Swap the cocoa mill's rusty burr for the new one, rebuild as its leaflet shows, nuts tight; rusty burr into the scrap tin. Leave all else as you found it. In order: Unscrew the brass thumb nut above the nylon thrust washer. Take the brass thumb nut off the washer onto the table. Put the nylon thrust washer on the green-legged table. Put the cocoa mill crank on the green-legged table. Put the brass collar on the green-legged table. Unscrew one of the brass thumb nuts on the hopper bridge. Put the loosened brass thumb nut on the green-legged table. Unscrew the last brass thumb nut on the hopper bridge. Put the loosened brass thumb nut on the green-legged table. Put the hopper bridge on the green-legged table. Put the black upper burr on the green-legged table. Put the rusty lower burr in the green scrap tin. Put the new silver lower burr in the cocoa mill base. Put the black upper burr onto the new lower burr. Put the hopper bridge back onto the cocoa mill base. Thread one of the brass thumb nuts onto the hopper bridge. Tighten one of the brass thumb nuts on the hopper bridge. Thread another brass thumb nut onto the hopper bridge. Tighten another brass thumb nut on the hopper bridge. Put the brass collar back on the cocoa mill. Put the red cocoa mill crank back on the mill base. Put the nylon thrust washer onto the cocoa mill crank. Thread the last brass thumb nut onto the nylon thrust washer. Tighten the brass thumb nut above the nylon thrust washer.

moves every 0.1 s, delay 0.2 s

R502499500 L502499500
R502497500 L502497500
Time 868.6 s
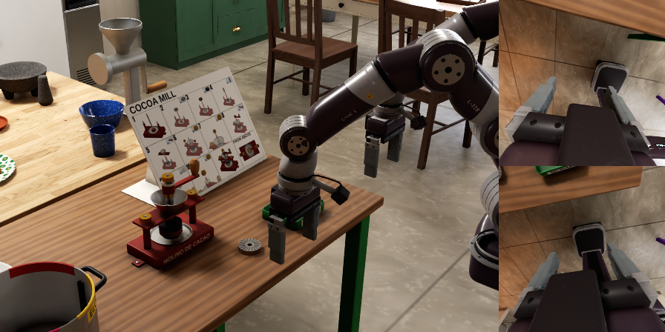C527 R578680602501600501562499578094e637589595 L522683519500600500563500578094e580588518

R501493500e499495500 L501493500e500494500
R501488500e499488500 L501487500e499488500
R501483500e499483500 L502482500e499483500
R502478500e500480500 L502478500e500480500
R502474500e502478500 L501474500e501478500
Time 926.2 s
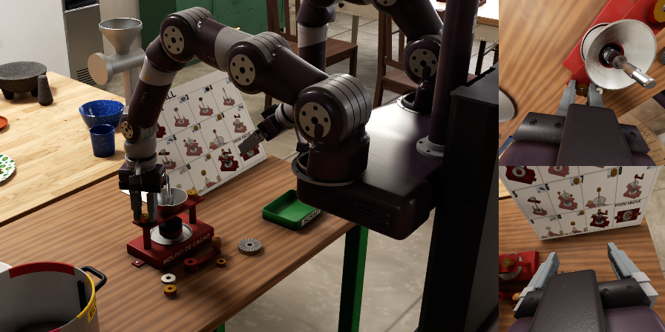C527 R502688651442571541558500581094e542579622 L440704580500600500600500493025e472589557

L501499498500446500500
L501499498500446500500
L501499499500446500500
L501499499500446500500
L501499499500445500500
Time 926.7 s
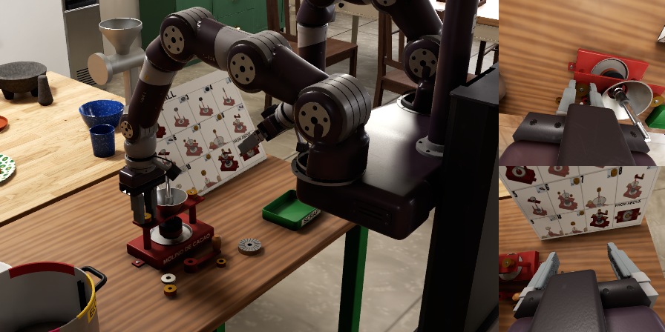C527 R502688651442571541558500581094e542579622 L440704580500600500556500583025e473589557

L501499499500446500500
L501499499500446500500
L501499499500446500500
L501499499500446500500
L501498499500446500500
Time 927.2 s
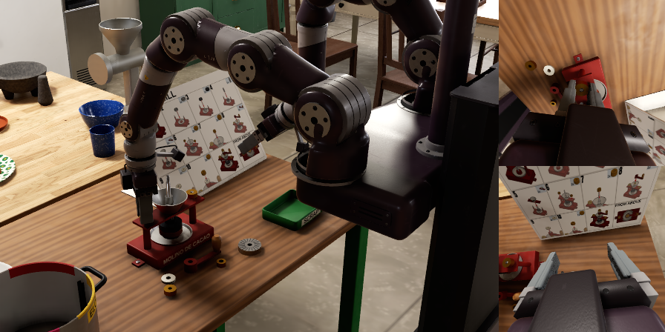C527 R502688651442571541558500581094e542579622 L440704580500600499456500590025e473589557

L501498499500445500500
L501498499500446500500
L501498500500446500500
L501498500500446500500
L501498500500446500500
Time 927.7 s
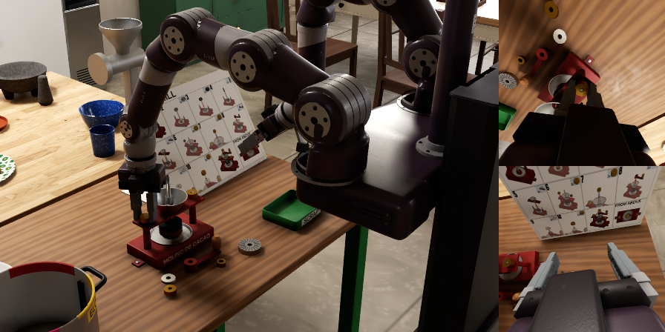C527 R502688651442571541558500581094e542579622 L440704580500600500400500507025e473589557

L501498500500449500500
L501498500500469500500
L501499499500489500500
hold
hold
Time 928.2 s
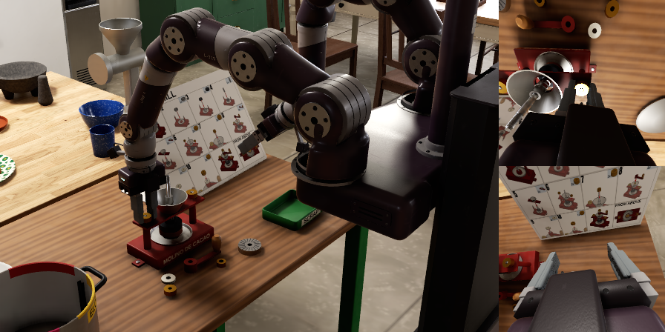C527 R502688651442571541558500581094e542579622 L440704580501600500426500433025e473589557

hold
hold
L501498499
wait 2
L501498499500525500510
L501498499500550500508
L501498499500558500500
L501499499500559500500
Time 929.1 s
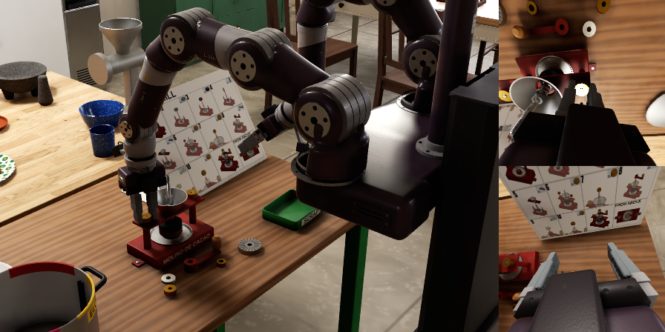C527 R502688651442571541558500581094e542579622 L440704580501600500411500454035e473589557

L501499499500558500500
L501499499500558500500
L501499500500558500500
L501499500500558500500
L501499499500558500500
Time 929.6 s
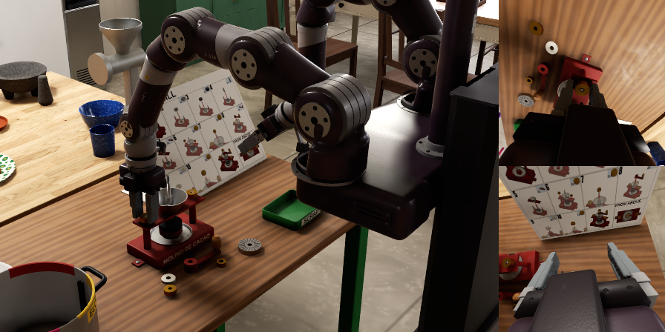C527 R502688651442571541558500581094e542579622 L440704580500600499420500560033e473589557

L501499499500558500500
L501499499500558500500
L501499500500558500500
L501499500500558500500
L501499499500558500500
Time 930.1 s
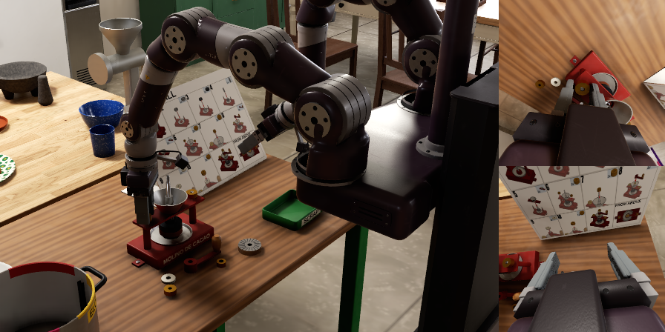C527 R502688651442571541558500581094e542579622 L440704580500600500520500598033e473589557

L501499499500558500500
L501499499500558500500
L501499499500558500500
L500499500500558500500
L500499500500558501500
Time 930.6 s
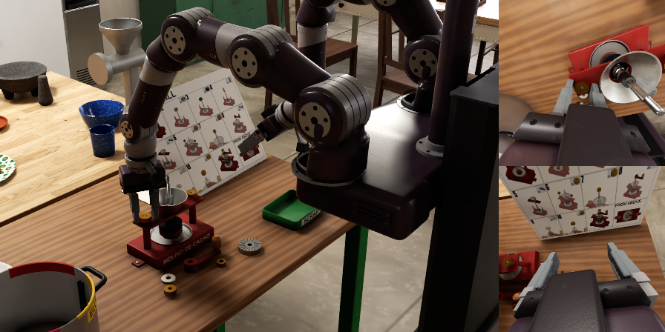C527 R502688651442571541558500581094e542579622 L440704580500600500597500525033e473589556

L501499499500558501500
L502499499500558500500
L501499499500554500500
L501499499500534501500
L501499500500507501482
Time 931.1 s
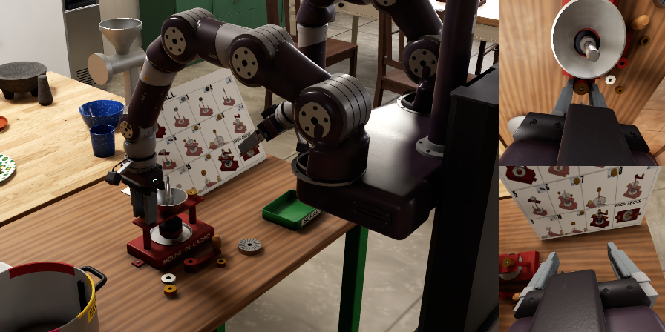C527 R502688651442571541558500581094e542579622 L440704580500600500565500424033e473589556

L501499500500476500500
L501499499500453500500
L501499499500443500500
L501499499500441500500
L501499499500442500500
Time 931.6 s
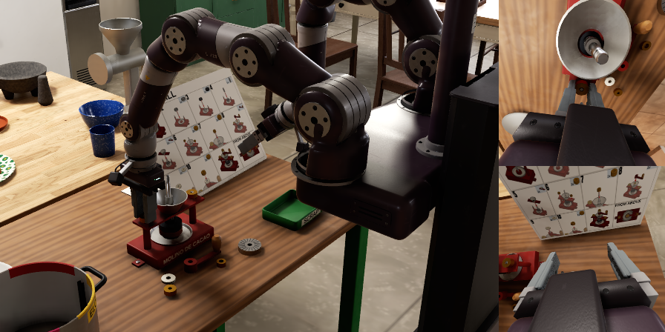C527 R502688651442571541558500581094e542579622 L440704580500600500584500446025e473589556

L501499499500442500500
L501499499500441500500
L501499499501442500500
L501499498501442500500
L501499498500442500500
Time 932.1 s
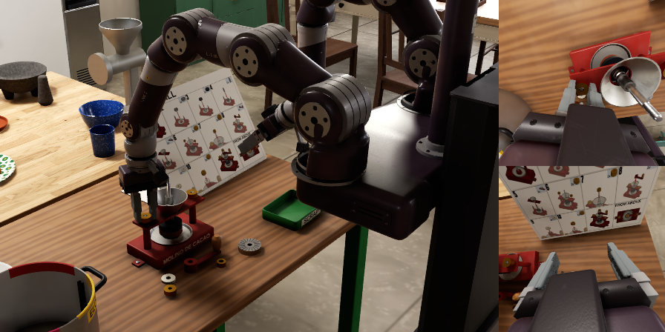C527 R502688651442571541558500581094e542579622 L440704580500600500585501553025e474589557

L501499498500442500500
L501499498500442500500
L501499498500442500500
L501499498500442500500
L501499498501442500500
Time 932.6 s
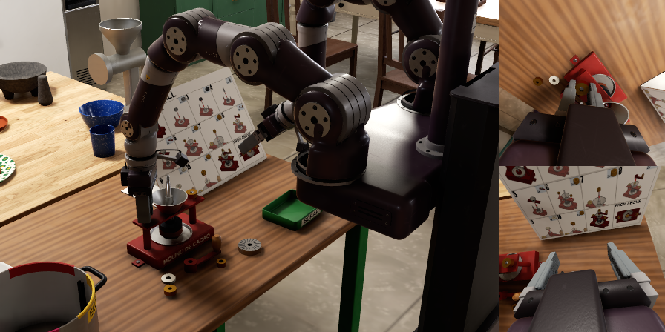C527 R502688651442571541558500581094e542579622 L440704580500600499490500600025e474589556

L501499498501442500500
L501499498500441500500
L501499498500442500500
L501499498500442500500
L501499498500442500500
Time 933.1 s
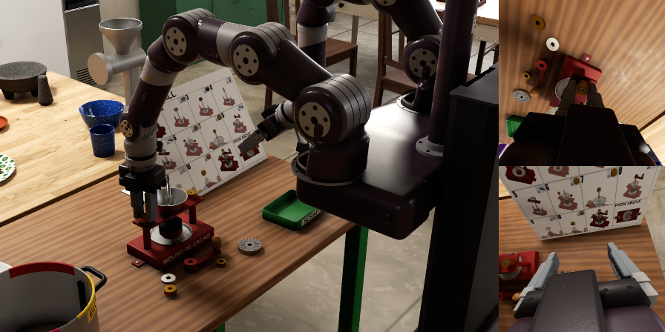C527 R502688651442571541558500581094e542579622 L440704580500600500406500534025e474589556

L501499498500442500500
L501499498500446500500
L501499498500467500500
L501499498500488500500
hold
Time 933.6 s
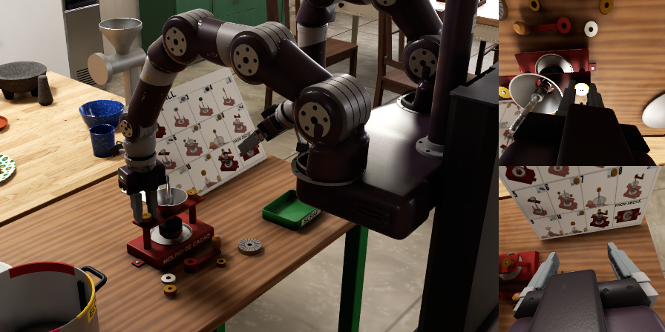C527 R502688651442571541558500581094e542579622 L440704580500600500423500436025e474589556

hold
L501499499500500500500
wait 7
L501499499500504500510
L501499499500526500508
L501499498500548500500
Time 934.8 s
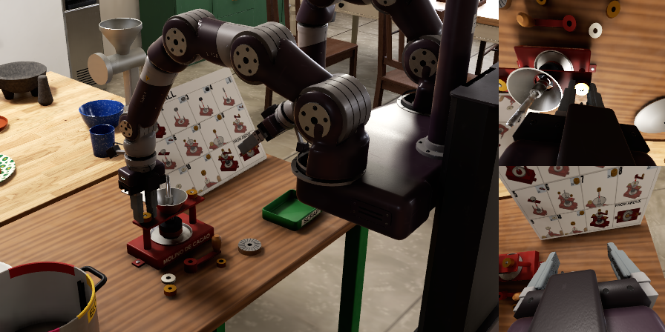C527 R502688651442571541558500581094e542579622 L440704580500600500426500432025e474589556

L501499499500557500500
L501499500500558500500
L501499500500558500500
L501499499500558500500
L501499499500558500500
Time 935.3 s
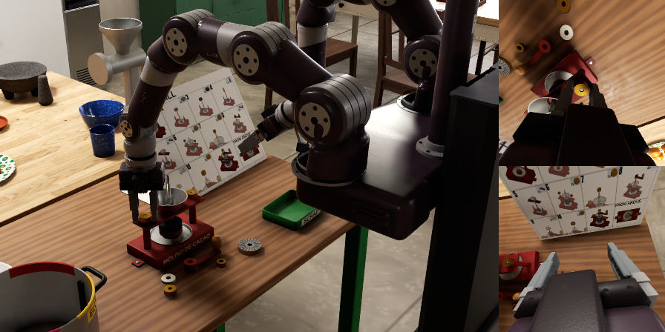C527 R502688651442571541558500581094e542579622 L440704580500600499400500509033e474590556

L501499499500558500500
L501499499500558500500
L501499499500558500500
L501499499500558500500
L501499499500558500500
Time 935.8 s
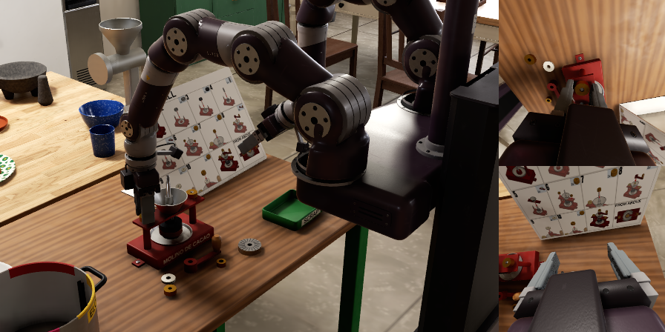C527 R502688651442571541558500581094e542579622 L440704580500600500465500594033e474589556

L501499500500558500500
L501499500500558500500
L501499499499558500500
L501499499499558500500
L501499500500558500500
